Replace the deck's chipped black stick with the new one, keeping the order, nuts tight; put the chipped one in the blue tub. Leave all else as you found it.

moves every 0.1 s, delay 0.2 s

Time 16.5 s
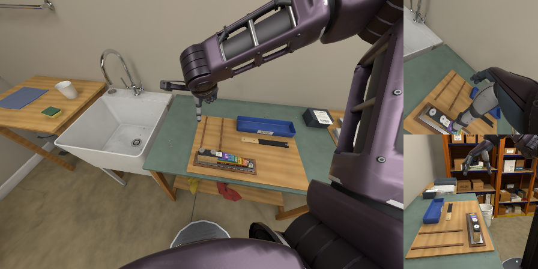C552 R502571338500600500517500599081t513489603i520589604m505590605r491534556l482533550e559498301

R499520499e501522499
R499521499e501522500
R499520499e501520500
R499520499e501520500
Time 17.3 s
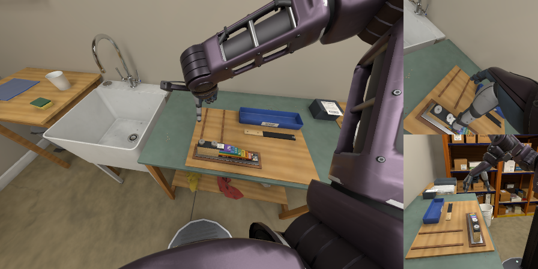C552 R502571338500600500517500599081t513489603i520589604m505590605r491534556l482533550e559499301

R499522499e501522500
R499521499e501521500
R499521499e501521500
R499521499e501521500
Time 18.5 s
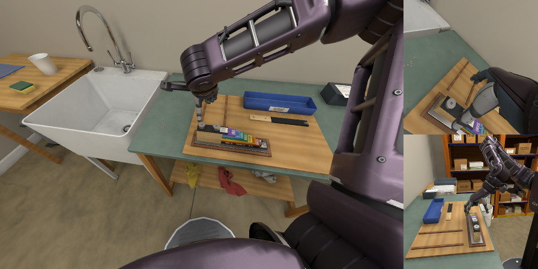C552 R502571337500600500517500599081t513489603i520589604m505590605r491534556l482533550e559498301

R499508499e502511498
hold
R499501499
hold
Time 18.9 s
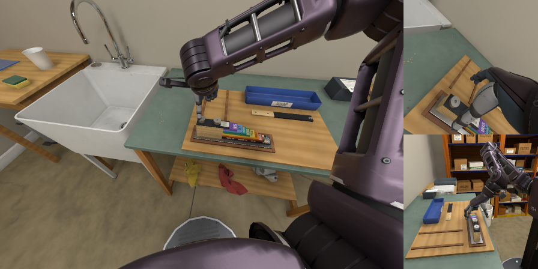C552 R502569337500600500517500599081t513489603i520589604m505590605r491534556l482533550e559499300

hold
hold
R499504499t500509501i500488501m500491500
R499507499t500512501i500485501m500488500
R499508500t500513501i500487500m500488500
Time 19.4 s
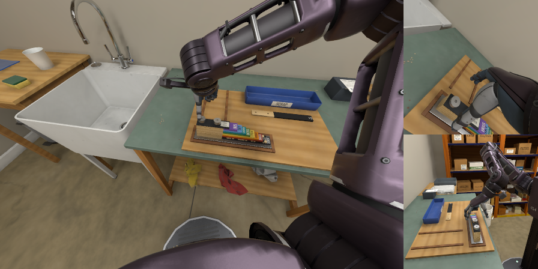C552 R502569338500600500517500599081t513489603i520589604m505590605r491534556l482533550e559499301

R499508500t500512500i500489500m500488500
R499508500t500512500i500488500m500488500
R499509499t500512500i500489500m500488500
R499509499t500506500i500495500m500495500
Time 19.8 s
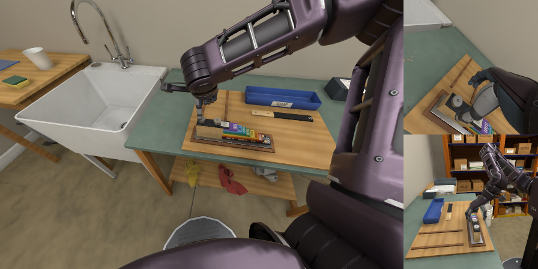C552 R502572338500600500517500599058t513504605i520572605m505575605r491534556l482533550e559500302

R499508499t500503500i500497500m500495500
R499508499t500503500i500499500m500496500
R499508500t500504499i500497499m500497499
R499507500t501519496i499490498m500491497r500500498l500500499
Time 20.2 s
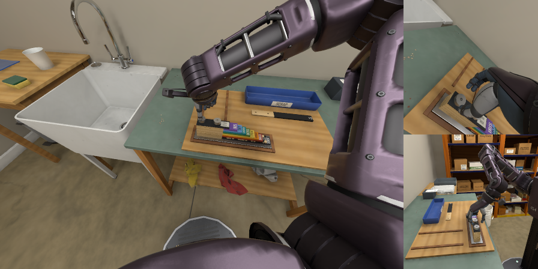C552 R502576338500600500517500599038t513514605i520563605m505565605r491534556l482533550e558502304

R499506500t500506499i500497499m500497499r500500499l500499500
R499505499t500497501i500503501m500501501l500500501
R499505499r500500501l500500501
R499504499m500503501
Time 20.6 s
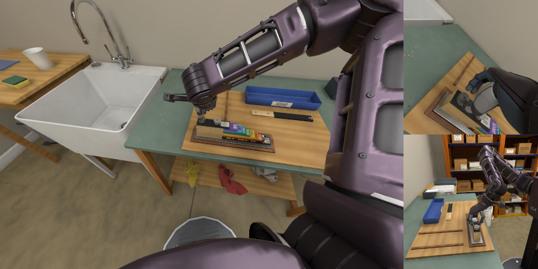C552 R502579338500600500517500599018t513526603i519555604m505557603r491534555l482533549e557504305

R499504499
R499504499
R500504499
R500504499
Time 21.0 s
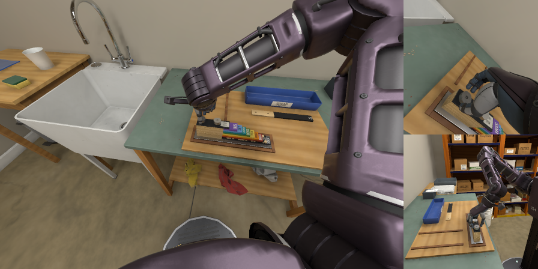C552 R501581338500600500517500599031t513518605i520561606m505561605r491534556l482533550e557505306

R499503499e498499500
R499502499
hold
hold
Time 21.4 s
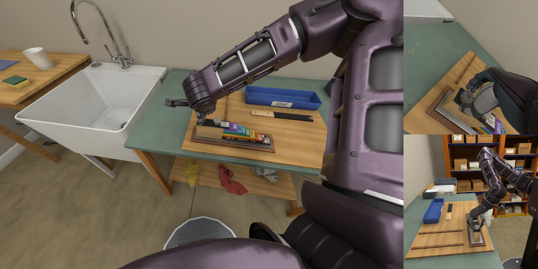C552 R502583338500600500517500599032t513517605i520561606m505562605r491534556l482533550e556505306

Rt500507500i500494500m500495500
R499500500
Ri500494500m500495500
R499499500500499500500t500502500i500499500m500499500
R499499500500498500500t500506498i500498499m500499499r500500499l501500499
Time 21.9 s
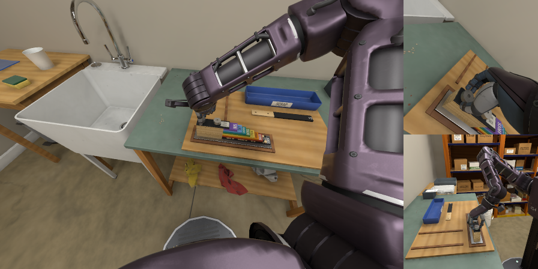C552 R502583338500600500517500599024t513521605i520557606m505558605r491534556l482533550e556505306

R499500500500496500500t501511497i500495499m500497499r500500498l501500498
R499500500500489500500t501515496i499494498m500495498r500500497
R499500500500479500500t501515496i499494498l501500498e524510500
R499500500500465500500r500500498l501500498e540521499
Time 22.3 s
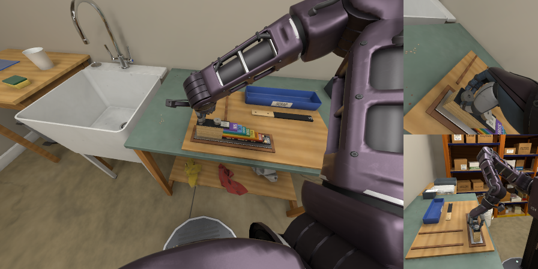C552 R501583338500600500513500599021t513522605i520555605m505556605r492534555l482533549e557505306

R499499500500454501500r500500498e549529496
R499499500500451501500r500500498l500500498
R499500500501452500500r500500498l500500498
R499500500501455500500t499514496r500500498l500500498
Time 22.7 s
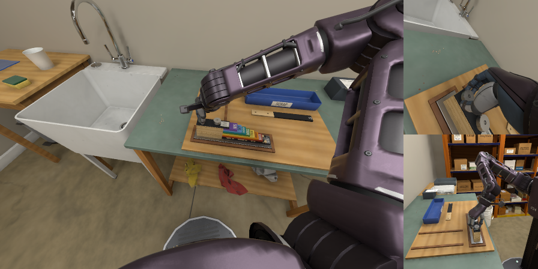C552 R501583338500600499467501594019t514523605i519554605m505555604r492534552l483533547e571513306

R498499500500458501500e515516498
R498499501500460501500t498514496r500501498l500501498
R498499501500459501500
R498499500500457500500
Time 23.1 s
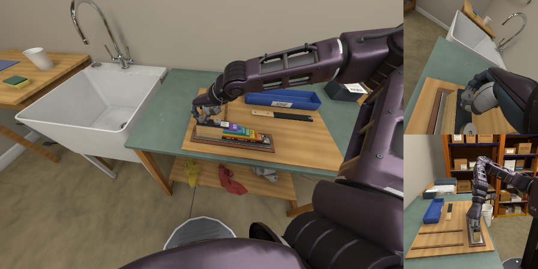C552 R501584338501600499416501554019t514523604i520555605m505555604r492533550l482533545e580519304

R498500500500453500500
R498500500500449501500r500501499l500501499e480522518
R498499500500447501500
R497500500500447500500e462508520
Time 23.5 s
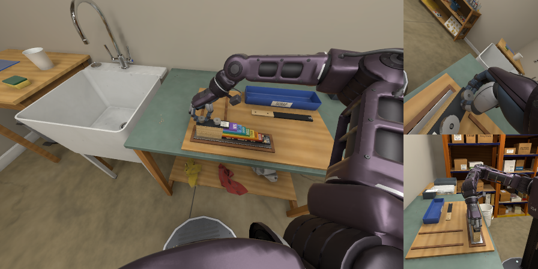C552 R502583338501600500401501485019t514523604i520555605m505555604r492534548l482534543e578534310

R497500499499459500500e467499514
R497499499499480500500t497513496i499493498m500495498r499501499
hold
hold
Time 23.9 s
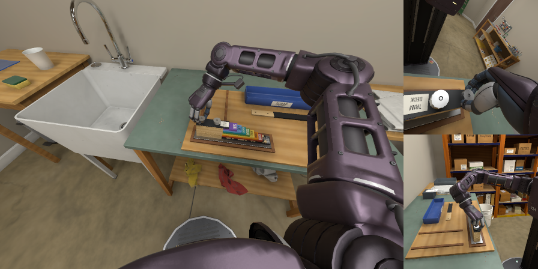C552 R502583338500600500427500431019t514524604i520555605m505555604r492535547l482535543e567535315

R498499498t497509497i499495499m500497499
R498499498500501500500t500503500i500499500m500499500
R499499497t501499500i500502500m500501500
R499498497500503500500t501497500i500504500m500504500
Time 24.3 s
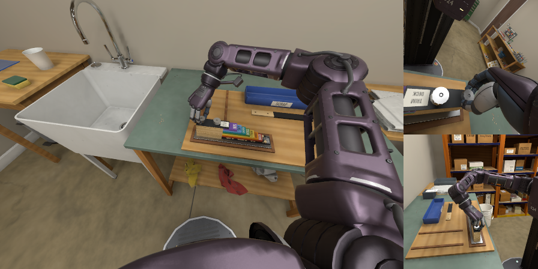C552 R502583338500600500431500428019t514523604i520555605m505555604r491536547l482535543e566535316

R499499498500509500500
R500499498500517500500i500502500m500502500
R500499498500531500500
R500499499500544500500t500499500r500499501l500500501e530487482
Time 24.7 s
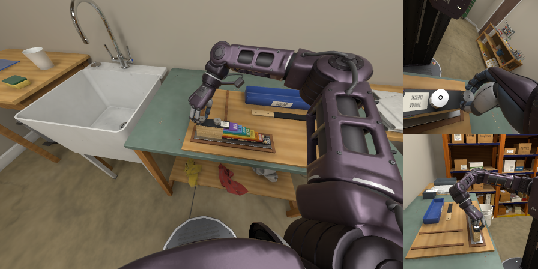C552 R502583337500600500426500433026t514520605i520558605m505559604r491536547l482535543e568535315

R500500498500550500500t499499500i500501500r500500503l500499503
R499499498500550500500m500501501r500499503l501498503
R498499499500545500500t499499500r501498503l501499504e509468483
R498499499500541501500r501498503
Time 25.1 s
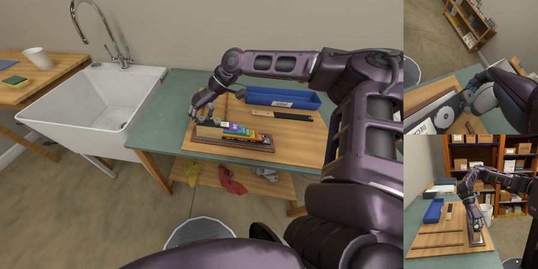C552 R502583337500600500400501493028t514519605i520559605m505559604r491535549l482534544e581527306

R498499499500538501500l500500503
R499499498499535500500t499500500r500500502e486467490
R499499498499534500500r500500502e492488498
R499500499500536500500l500500501e499510506
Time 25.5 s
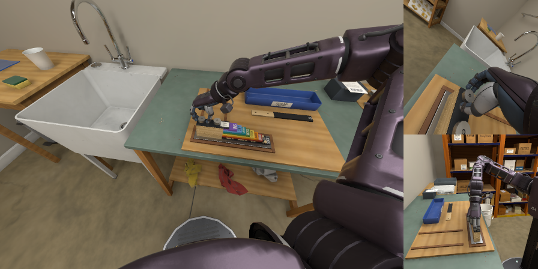C552 R502584337500600500410500544029t514519605i520560605m505560605r492533552l482533548e579515302

R500500501501542500500r500500502e496518513
R500499501501548500500
R498499500500551500500e464490514
R497499499500552500500e451478509
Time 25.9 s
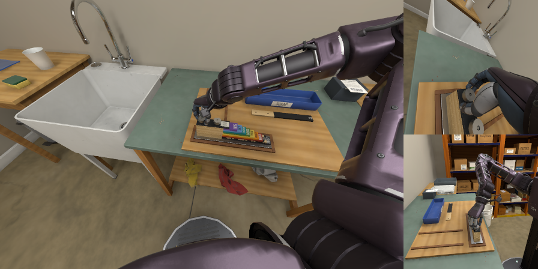C552 R502583337500600499446501584030t513519605i520560605m505561606r492533554l482533549e576515304

R498499499500552500500e440466499
R500500500500551500500e434462491
R500499500500551499500e439474491
R500499500500552499500e448489495
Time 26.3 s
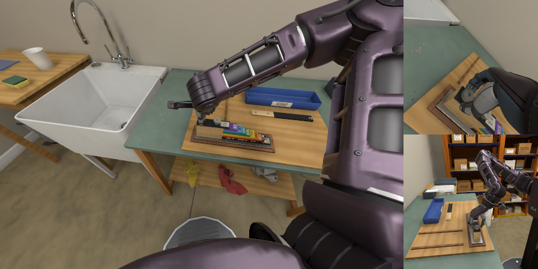C552 R502583337500600499518501598029t513519605i520560605m505560605r492533555l482533549e557507307

R500500500500551500500l500500501e454497496
R499500499501545500500e460498494
R498500498500525499500
R499500499500508500500
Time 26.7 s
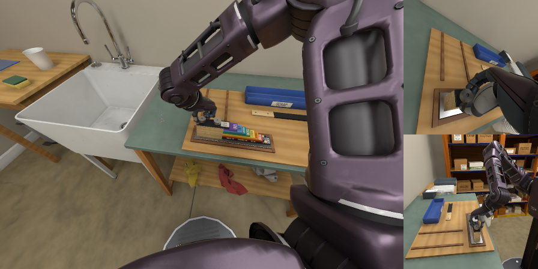C552 R502584337500600500581501559029t513519605i520560605m505560605r492533555l482533549e534500304

hold
R500499499500500500500
hold
hold
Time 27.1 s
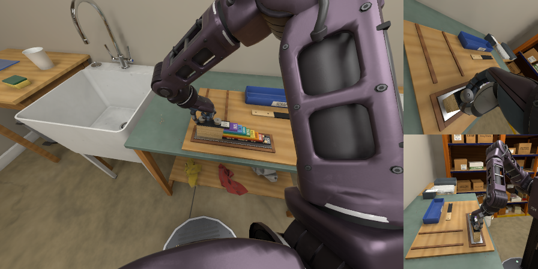C552 R502584337499600500592500539029t513519605i520560605m505560605r492533555l482533550e529500304

R499500500t500498500i500502500m500502500
R500500501
R500500501m500501500
hold
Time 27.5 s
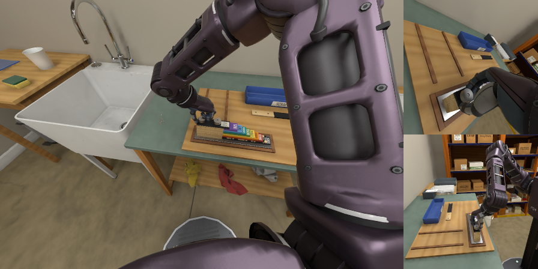C552 R502583337500600500592500539030t513518605i520560605m505560605r492533555l482533550e529500304

R499499500
hold
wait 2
R500500499t500506500i500496500m500495500e498498498
R500500499500499500500
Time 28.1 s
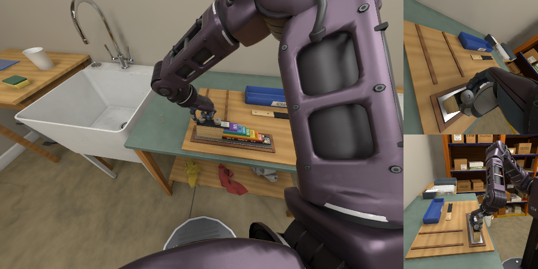C552 R502583338500600500592500539033t513517605i520562605m505562605r492533555l482533550e529500304

R500500499500498500500i500496500m500495500
R500500500500496500500t500500499i500496500m500496500
R500499500500489500500t500499500i500496500
R500499499500479500500t500503499i500501500m500499499
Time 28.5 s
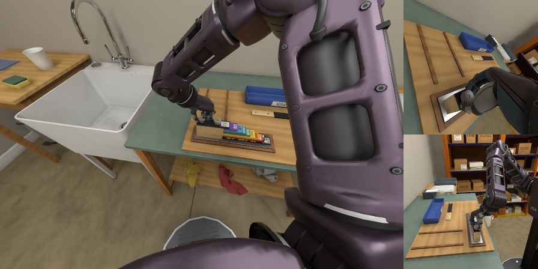C552 R502584338500600500591500541024t513521605i520558605m505556605r492533555l482533550e529500303

R500500499500464500500t501510498i500499499m500497498r499501499l501500499
R500500499500451500500t501515497i499497499m500494498r500500498l501500498e539497500
R500499499500444500500t500516496i499495499m500494498r500500497e555506505
R500500499500443501500m500493498l500500498e569523511
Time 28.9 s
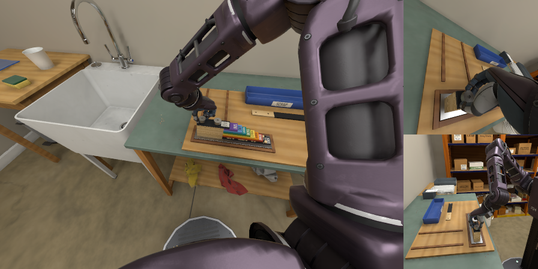C552 R502584338500600499568500573021t514521604i520556605m505554605r492534554l482533550e534498302

R499500500500442501500t498514496i499495499r500500498l500500498e578541512
R500500500501443501500m500492497r500500498e572542504
R500499500501445501500r500500498l501500498e559537496
R499500499500446500500
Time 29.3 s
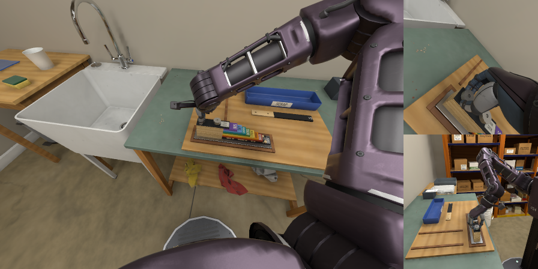C552 R501583338500600499491501600019t515523604i519555605m505554605r492533552l482533547e560506306

R500500500500451500500t497514496r500500498l500500498
R500500500501456501500
R500500500501459501500e513522501
R500500501500459500500r499501499l500501499
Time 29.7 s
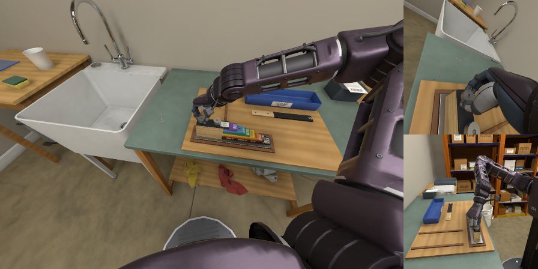C552 R502584338501600499425501566019t515523604i519555605m505554605r492533549l482533545e579517304

R500500501499458500500
R499500500499455500500
R499500500500450501500
R499500500500445501500t496513496i500494498r500501499l500501499e472521521
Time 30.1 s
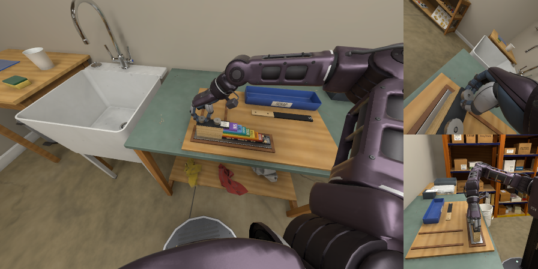C552 R502583338501600500401501511019t515524604i519555605m505555605r491534548l482534544e582528306

R499500500499443500500e463512521
R499500499499452500500e463500517
R499500499499475500500
R499499499
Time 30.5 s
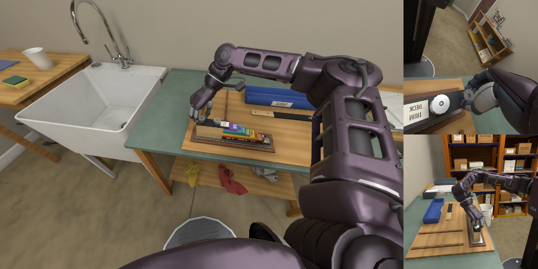C552 R502583338500600501422500438019t514524604i520555605m505555605r491535547l482535543e572536314

R499499499500499500500i499495499r500501500
Rt498508498i499498500m500493498
hold
Rt499505499m500496499
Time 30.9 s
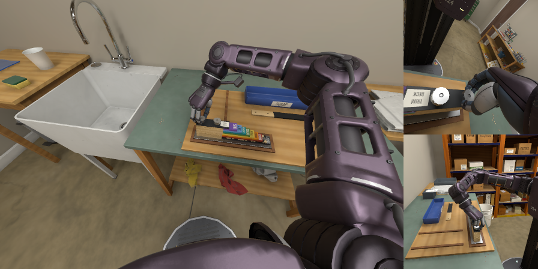C552 R502583338499600500431500428019t513524604i520555605m505555605r492535547l482535543e567535316

R499500499500502500500t500501500i500499500m500499500
R499500498500507500500t500499500i501502500m500502500r500499500
R499499498500515500500t500497500i501504500m500504500
R499499498500527499500
R499499498500542499500i500501500e529487483
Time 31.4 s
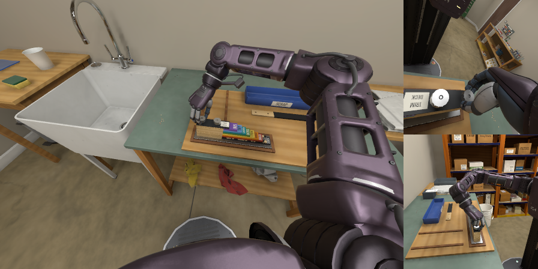C552 R502583338500600500423500436024t513521605i521557605m506557606r492535547l482535543e570535314

R500499498500551500500m500502500r500500501l500500501
R500499498500553501500t500499500i499500500r500501504l501498504e524474478
R499499498500550501500i499501500r500499505l500499503
R498499498500544501500r500499503l501498504
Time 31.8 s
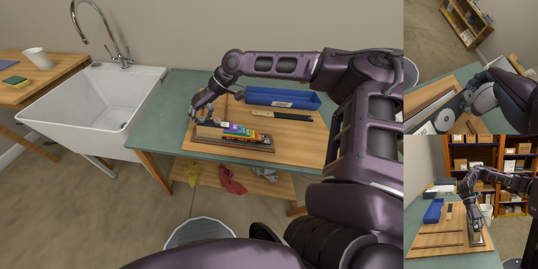C552 R502583337501600500401501490027t513520605i521558605m506560606r492535548l481535544e578531309

R498499499500538501500i500501500r500500502l500499503
R499499499499535500500r500500502e489471492
R499499498499536500500e494491499
R499500499500539500500r500500502l500500501e497509507
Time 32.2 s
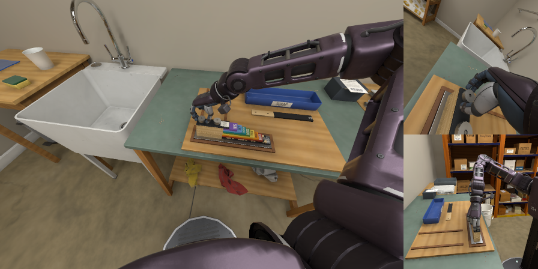C552 R502583337500600500413500549029t513519605i520559605m506561606r492534552l482533548e579515302

R499499501501543500500m500499499r500500502
R499499501501549500500
R498499500500554500500e459487513
R498500500500556500500e447478509
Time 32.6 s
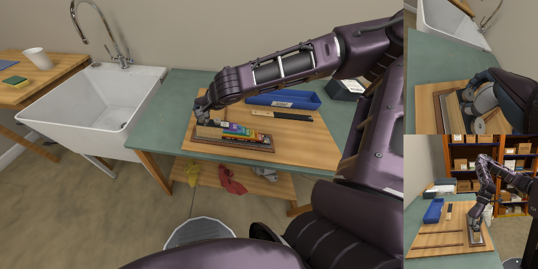C552 R502583337500600500456500590029t513519605i520560605m506561605r492534555l482533549e576515304

R498500499500557500500e434467499
R499499499500558500500e426462488
R500498500500558499500e434476489
R499499500500557499500e446492494
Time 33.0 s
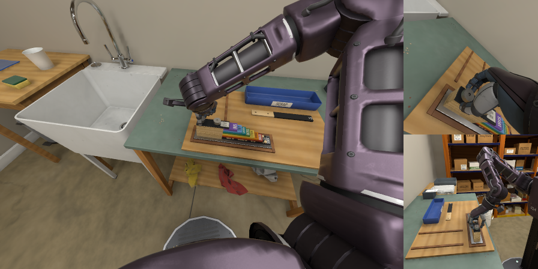C552 R502584337499600499535501594029t513519605i520560605m506560605r492534555l482533550e555506307

R499501499500552500500e458502498
R498501499500531500500
R499500499
hold
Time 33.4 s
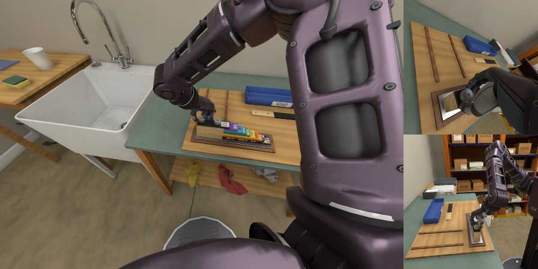C552 R502583337500600500592500540029t513519605i520560605m506560605r492534555l482533550e530500304

hold
R500499500t500498500i500502500m500501500
R500499501
R500500501
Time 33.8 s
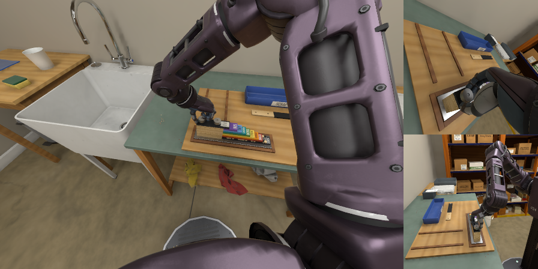C552 R502583337500600500592500539029t513519605i520560605m506560605r492534555l482533550e529501304

R499500501
hold
hold
hold
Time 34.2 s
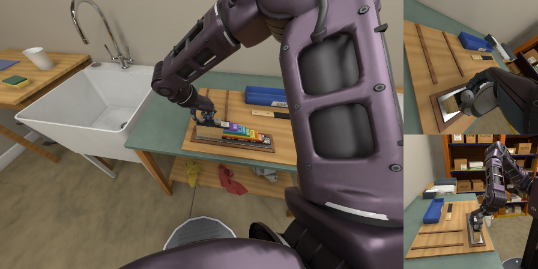C552 R502583338500600500592500539032t513517605i520562605m506561605r492534555l482533550e530501304

R500500499t500506500i500495500m500496500
hold
R500499499501498500500m500496500
R499499499501496500500t500499500i500495500m500496500
R500499499500489500500t500503499i500499500m499500500l501500500
R500500500500479500500t500508498i499498499m500498499r500500499l501500499
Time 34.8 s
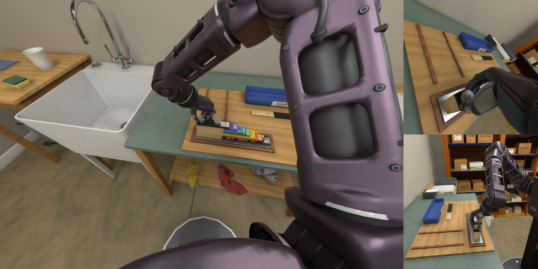C552 R502583338500600500591500540024t513521605i520557605m506557605r492534555l482533550e530501304

R500500500500464500500t501514496i499496498m500496498r500500497l501500498e519491494
R500499499500451500500t501515496i499495499m500495498e537496499
R501499499500444500500t500515496l500500498e552504503
R501500499500443500500m500495498r500500498l500500498e566520508
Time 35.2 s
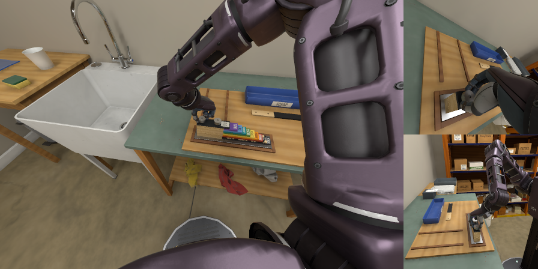C552 R502583338500600500567500574020t514523604i519554604m505555604r492534553l482533548e540498303

R500499499500443500500t498514496r500500498e576540511
R501499500500443501500t497513496i499495498r500500498l501501498e574546505
R501499500501444501500r500500498
R500500500501445500500
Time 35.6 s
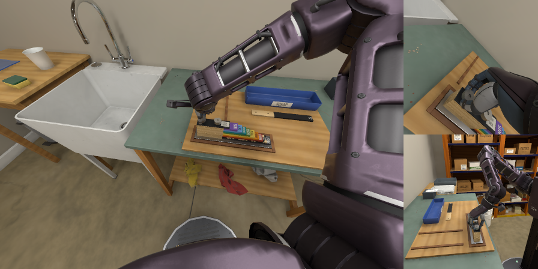C552 R502583338500600499501501600019t515524604i520555605m505556604r492534551l482533546e561507306

R500500500500452500500r500500498l500500498
R500499501500458501500
R500499501500460501500
R500499502501460501500i500494499r499501499l500501499
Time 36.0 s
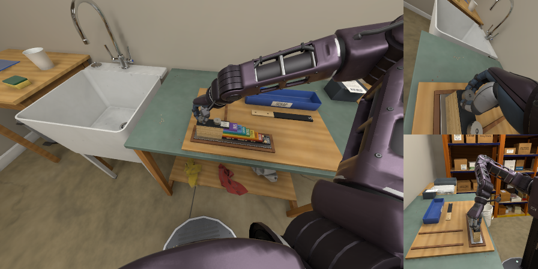C552 R502584338501600499431501572019t514524604i519555605m506556604r492534549l483534544e578516304

R500500502501460500500
R499499501500458500500
R499500501499451500500
R499500501499445501500t497512496r500501499l500501500
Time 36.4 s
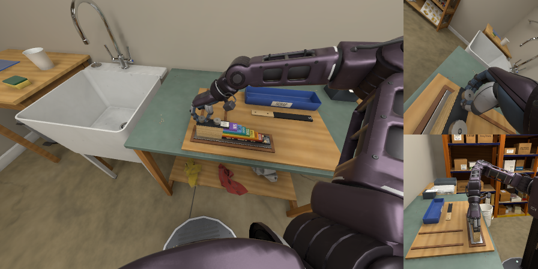C552 R502584338501600501402501522019t515524604i520555605m506556604r491535548l482534543e582526305

R499500500499443501500e466516521
R498499500500450501500e463500517
R497499500500471500500
R498499499500490500500
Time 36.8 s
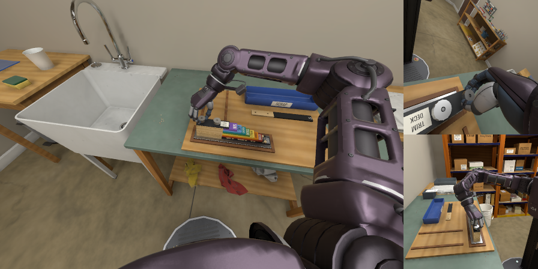C552 R502584338500600500415500448019t514525604i520555605m506557604r491535547l482535543e573536313

hold
hold
R498499499500501500500t499508498i499497499m500496499
R498499499500504500500t500502500i500499500m500499500
